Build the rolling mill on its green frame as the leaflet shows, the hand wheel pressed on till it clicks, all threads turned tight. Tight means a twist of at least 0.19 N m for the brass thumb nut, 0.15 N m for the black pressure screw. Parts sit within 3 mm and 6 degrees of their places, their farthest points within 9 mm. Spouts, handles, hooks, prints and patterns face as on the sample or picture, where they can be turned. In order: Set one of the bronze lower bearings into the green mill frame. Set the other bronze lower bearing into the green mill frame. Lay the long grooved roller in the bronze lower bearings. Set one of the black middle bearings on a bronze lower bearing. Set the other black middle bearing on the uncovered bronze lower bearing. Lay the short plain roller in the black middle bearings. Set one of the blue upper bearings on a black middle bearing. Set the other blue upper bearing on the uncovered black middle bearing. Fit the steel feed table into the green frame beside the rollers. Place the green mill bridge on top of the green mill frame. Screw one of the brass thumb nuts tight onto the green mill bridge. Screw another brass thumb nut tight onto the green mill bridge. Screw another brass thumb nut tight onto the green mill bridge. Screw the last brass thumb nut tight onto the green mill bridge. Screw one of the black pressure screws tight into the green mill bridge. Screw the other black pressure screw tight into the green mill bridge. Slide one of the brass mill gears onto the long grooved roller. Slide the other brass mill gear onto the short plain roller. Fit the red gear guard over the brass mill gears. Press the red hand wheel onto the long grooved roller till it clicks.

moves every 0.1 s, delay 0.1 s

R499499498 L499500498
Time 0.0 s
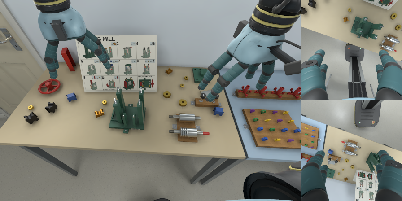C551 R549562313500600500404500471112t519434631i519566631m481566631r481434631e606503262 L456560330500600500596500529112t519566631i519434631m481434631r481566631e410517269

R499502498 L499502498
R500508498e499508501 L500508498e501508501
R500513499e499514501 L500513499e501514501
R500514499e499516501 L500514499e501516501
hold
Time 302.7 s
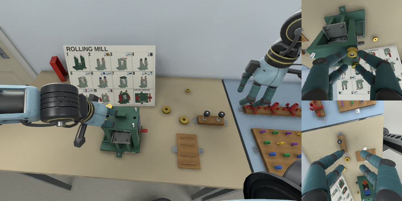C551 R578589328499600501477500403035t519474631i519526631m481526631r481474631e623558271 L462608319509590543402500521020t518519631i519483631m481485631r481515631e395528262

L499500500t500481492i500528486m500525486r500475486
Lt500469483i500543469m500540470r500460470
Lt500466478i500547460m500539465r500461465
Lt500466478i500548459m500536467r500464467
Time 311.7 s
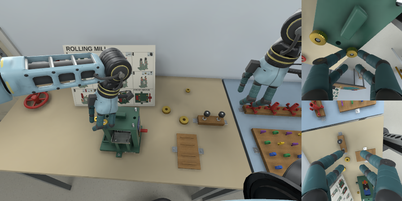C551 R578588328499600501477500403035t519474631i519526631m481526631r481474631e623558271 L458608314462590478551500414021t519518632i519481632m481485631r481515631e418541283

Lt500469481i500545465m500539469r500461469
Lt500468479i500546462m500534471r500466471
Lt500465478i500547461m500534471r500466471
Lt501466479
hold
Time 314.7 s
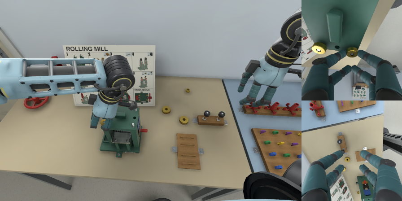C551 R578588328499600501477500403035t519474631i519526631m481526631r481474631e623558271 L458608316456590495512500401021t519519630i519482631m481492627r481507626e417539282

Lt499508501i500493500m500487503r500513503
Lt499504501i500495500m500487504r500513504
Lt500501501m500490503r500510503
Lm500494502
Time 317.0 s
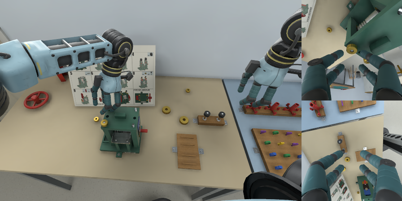C551 R578588328500600501477501403035t519474631i519526631m481526631r481474631e623558271 L460606330467590471566500425034t519525631i519475631m481475631r481524631e432540286

hold
hold
hold
hold
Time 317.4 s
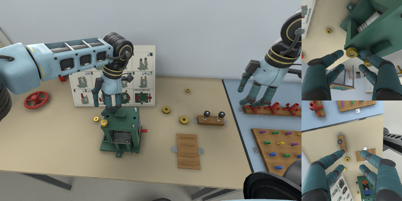C551 R578589328499600501477500403035t519474631i519526631m481526631r481474631e623558271 L460608330467590471566500425034t519525631i519475631m481475631r481524631e432541286

L499500498t500489500i500511500m500512499r500489500
L498500498500499500500m500512499
Lt500490500i500511500m500507500r500490500
Lt500492497i500514495m500514495r500487495
Lt500478488i500533481m500531482r500470482
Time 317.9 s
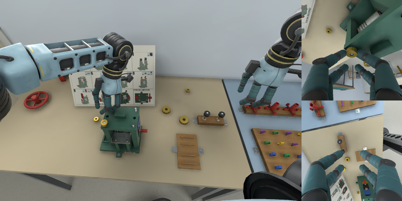C551 R578589328499600501477500403035t519474631i519526631m481526631r481474631e623558271 L459608330467590471567500425019t519517632i519482632m481485631r481514631e432541286

Lt500468478i500545463m500542465r500460466
Lt500469480i500544466m500532472r500468473
Lt500466478i500546462m500535469r500466470
Li500546462
Li500547461r500465470
hold
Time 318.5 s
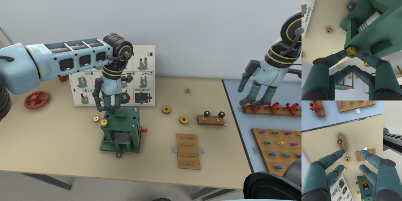C551 R578589328499600501477500403035t519474631i519526631m481526631r481474631e623558271 L459608330467590471567500425016t519516629i519484630m481496626r481505626e432541286

hold
L499499499500509500500
L498499500500516500500
L498499500500515500500
hold
L499499499
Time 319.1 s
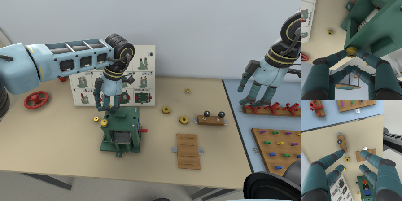C551 R578589328499600501477500403035t519474631i519526631m481526631r481474631e623558271 L459608330464590475558500418016t520516629i519484631m481496626r481505626e431540286

hold
hold
L499499499500504499500t498467480i501547460
L499499500500507499500
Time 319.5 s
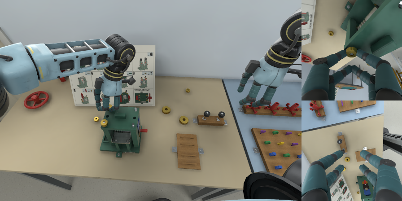C551 R578589328499600501477500403035t519474631i519526631m481526631r481474631e623558271 L459608330463590476555500417016t520516629i519483631m481496626r481505626e431540286

hold
hold
L499499499
Li501548459
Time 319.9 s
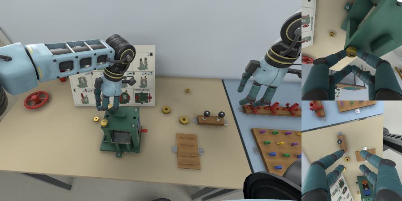C551 R578588328499600501477501403035t519474631i519526631m481526631r481474631e623558271 L459608331463590477551500414016t520516629i519483631m481496626r481505626e431540286

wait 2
Lt499482492i501529484m500520487r500480487
Lt500501500i500500499m500501500r500501500
Lt500502500i500498500m500498500r500502500
Lt500504500i500496500m500496500r500504500
Lt499507501i500494500m500489502r500511502
Lt499508501i500494500m500486503r500513503
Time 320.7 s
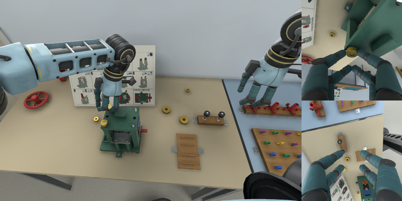C551 R578589328499600501477500403035t519474631i519526631m481526631r481474631e623558271 L459608331463590478551500414023t520519630i519480631m481493627r481508627e431539286

Lt499505501i500496500m500487503r500513503
Lt499501501m500490502r500509502
hold
Lm500496501r500504501
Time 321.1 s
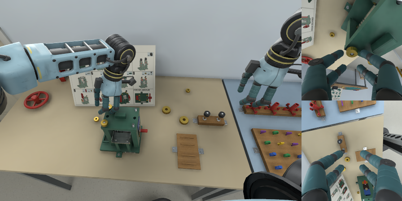C551 R578588328499600501477500403035t519474631i519526631m481526631r481474631e623558271 L459608331463590478550500414035t519526631i519475631m481479630r481521630e431539286

hold
hold
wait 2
L499488499501499500500t499501500i500499500m500499500r500501500
L496477501503495500500
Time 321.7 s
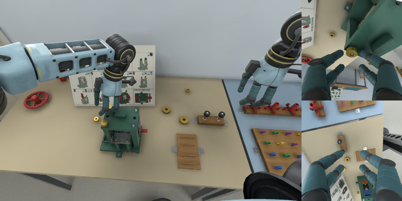C551 R578589328499600501477500403035t519474631i519526631m481526631r481474631e623558271 L459608330463590478550499414034t519525631i519475631m481475631r481525631e431539286

L489471507509483499500t500501500m500499500
L481473513515470498500m500499500
L473481518519459497500e478487491
L470488521521453496500
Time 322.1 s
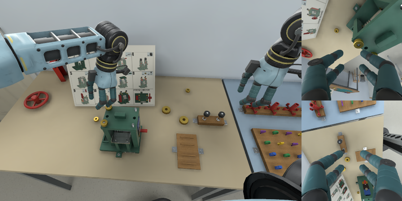C551 R578589328499600501477500403035t519474631i519526631m481526631r481474631e623558271 L456600333468593480566507426036t518526631i519474631m481474631r481526631e428536285

L470496521520451495500
L473502519518450494500
L477511516516449493500
L482519512515449492500
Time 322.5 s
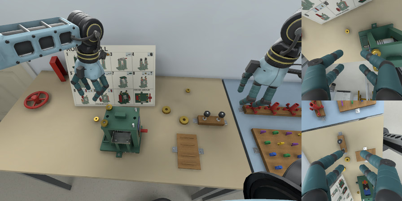C551 R578589328499600501477500403035t519474631i519526631m481526631r481474631e623558271 L447599340482597487595514473036t518526631i519474631m481474631r481526631e420534282

L487527508513448491500
L490532504510448490500
L492535503507448489500
L492536503504448488500e483517493
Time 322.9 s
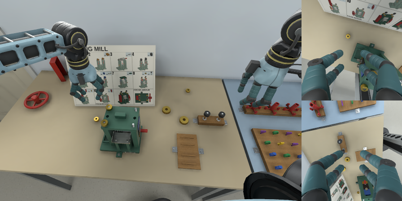C551 R578589328499600501477500403035t519474631i519526631m481526631r481474631e623558271 L443608344497600494595505530036t518526631i519474631m481474631r481526631e413537279

L492537503501448487500
L492537502498448486500
L493537502496448485500
L492538502495448485500
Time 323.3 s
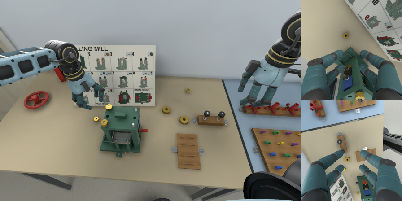C551 R578588328499600501477500403035t519474631i519526631m481526631r481474631e623558271 L442619345513599498563493577036t518526631i519474631m481474631r481526631e408543277

L493538502495449484500
L492538503495449484500
L493537502495449484500
L493536502496449485500
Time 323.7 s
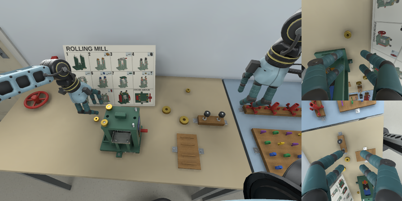C551 R578588328499600501477500403035t519474631i519526631m481526631r481474631e623558271 L440632346530595505511492599036t518526631i519474631m481474631r481526631e404551275

L494532501496455486500e490515491
L495527500497463488500e492512492
L496518500498475492500e496508496
Le498507498
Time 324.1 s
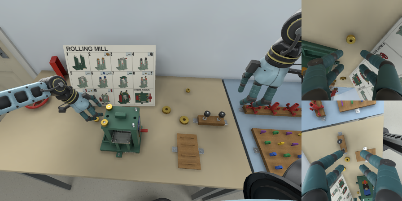C551 R578588328499600501477500403035t519474631i519526631m481526631r481474631e623558271 L439642348539591517463498593036t518526631i519474631m481474631r481526631e400557272

hold
hold
hold
hold
L499509498
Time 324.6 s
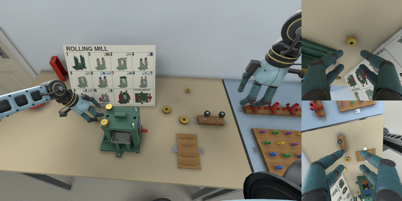C551 R578588328499600501477500403035t519474631i519526631m481526631r481474631e623558271 L438643348539590520456500590036t518526631i519474631m481474631r481526631e399558271

L499518498
L500524498
L500524498
L500516498
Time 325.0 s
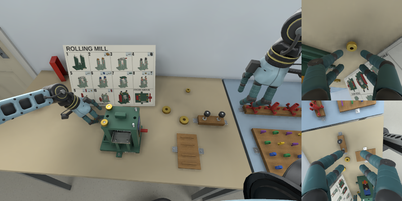C551 R578588328499600501477500403035t519474631i519526631m481526631r481474631e623558271 L438648348539590520456500590036t518526631i519474631m481474631r481526631e400561271

Lt500494500i500506500m500506500r500494500
L499503498500499500500t500497500i500502500m500502500r500498500
Lt500494498i500509498m500509498r500491498
Lt500494500i500505500m500505500r500495500
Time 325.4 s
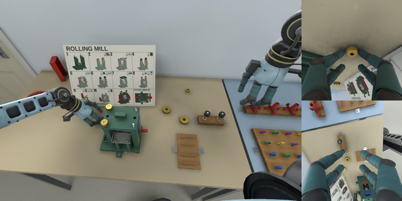C551 R578588328499600501477500403035t519474631i519526631m481526631r481474631e623558271 L438652347539590520455500589029t518522631i519477631m481477631r481523631e401564272

Lt500495500
L500499499t500499501i500503501m500503501r500497501
Lt500503500i500499500m500504500r500496500
Lt500495498i500507497m500506498r500494498
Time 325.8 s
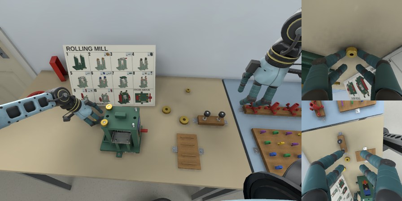C551 R578588328499600501477500403035t519474631i519526631m481526631r481474631e623558271 L438652347539590520455500589022t518519631i519481631m481482631r481517631e401564272

Lt500489496i500515494m500513495r500488495
Lt500484494i500522491m500518491r500482491
Lt500486495m500515493r500486493
Lm500509496r500491496
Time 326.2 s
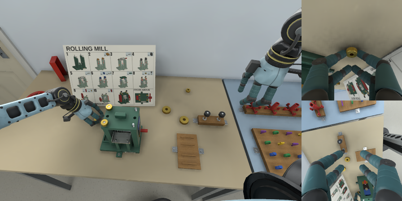C551 R578588328499600501477500403035t519474631i519526631m481526631r481474631e623558271 L438652347539590520455500589018t518517630i519483630m481494627r481506626e401564272

hold
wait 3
L499491499
L500481498
L502463493500497501500
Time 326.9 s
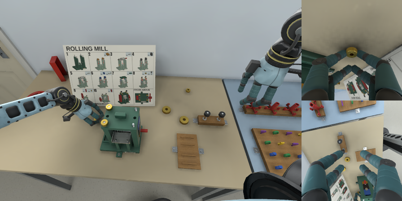C551 R578588328499600501477500403035t519474631i519526631m481526631r481474631e623558271 L438651347539590520455500589018t518517630i519483630m481494627r481506627e401563272

L505448485499493501500
L509434477499488501500
L512426470499485500500
L514422466499482500500
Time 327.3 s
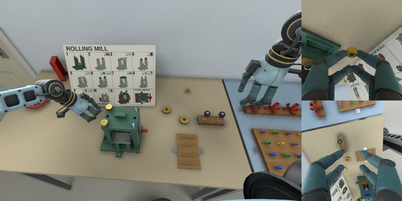C551 R578588328499600501477500403035t519474631i519526631m481526631r481474631e623558270 L440635344536590523448499585018t518517630i519483630m481494627r481506627e396552268

L515421463499481500500e484446468
L520423461498480501500
L526428460499480501500
L540445457499480500500
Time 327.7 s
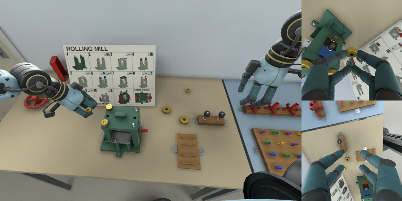C551 R578588328499600501477500403035t519474631i519526631m481526631r481474631e623558271 L445610333530591529431499572018t518517630i519483630m481494627r481506627e390533258

L554463455500479500500
L568480460500479499500
L577491468500480499500
L581498480500481498500
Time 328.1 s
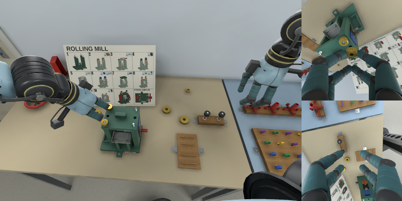C551 R578588328500600501477501403035t519474631i519526631m481526631r481474631e624558271 L462598321522591536416499555018t518517630i519483630m481494627r481506627e395519255

L579503490501482498500e572478541
L561511496501487498500
L538516497501492498500
L517514498
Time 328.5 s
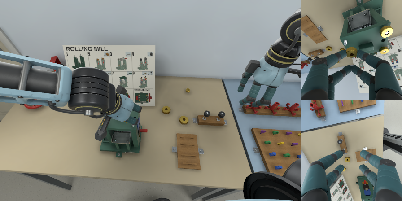C551 R578589328499600501477500403035t519474631i519526631m481526631r481474631e623558271 L485600318516590540408499539018t518517630i519483630m481494627r481506627e414511267

L505508498
hold
hold
L501500499
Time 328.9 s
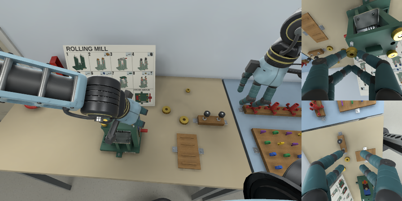C551 R578588328500600501477501403035t519474631i519526631m481526631r481474631e623558271 L488602318516590541407500537018t518517630i519483630m481494627r481506627e419512271

hold
L500500499
L499501499500500501500
L499503498
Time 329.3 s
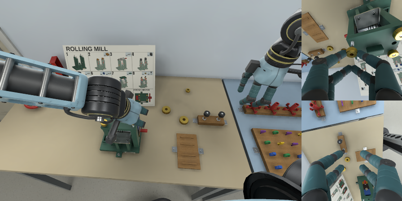C551 R578588328499600501477500403035t519474631i519526631m481526631r481474631e623558271 L488603318516590541407500537018t518517630i519483630m481494627r481506627e419512271

L500505498
L500506498500499501500
L500507499
L500507499
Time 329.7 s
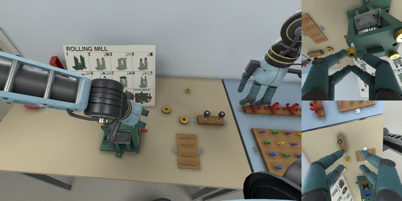C551 R578588328499600501477500403035t519474631i519526631m481526631r481474631e623558271 L488604318515590541407499536018t518517630i519483630m481494627r481506627e420512272

L499507499
L499499499
L500497499
hold
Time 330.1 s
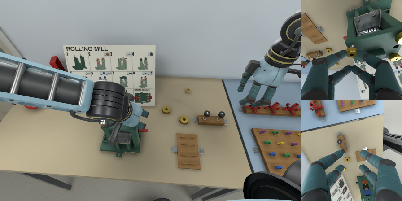C551 R578588328499600501477500403035t519474631i519526631m481526631r481474631e623558271 L488606318514590540407499536018t518517630i519483630m481494627r481506627e421513273

hold
hold
hold
L499495498499500500500
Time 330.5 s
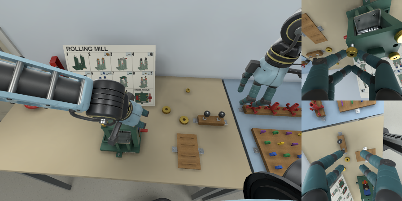C551 R578588328499600501477500403035t519474631i519526631m481526631r481474631e623558271 L488605318514590541407499536018t518517630i519483630m481494627r481506627e421513272

L499491497
L499491497
hold
L499497498500500499500
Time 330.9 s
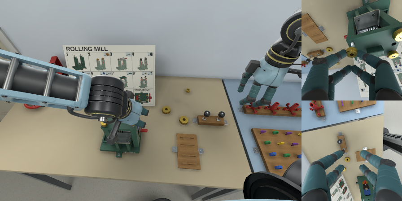C551 R578588328499600501477500403035t519474631i519526631m481526631r481474631e623558271 L488603318514591540407499536018t518517630i519483630m481494627r481506627e420512271

hold
L499499499
hold
hold
L499501499
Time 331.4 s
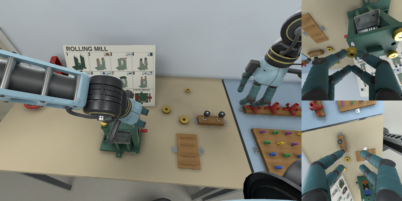C551 R578588328499600501477500403035t519474631i519526631m481526631r481474631e623558271 L488603318515591540407500536018t518517630i519483630m481494627r481506627e420512271

L498502499501500500500
L498505500
L498506499501500499500
L499507499
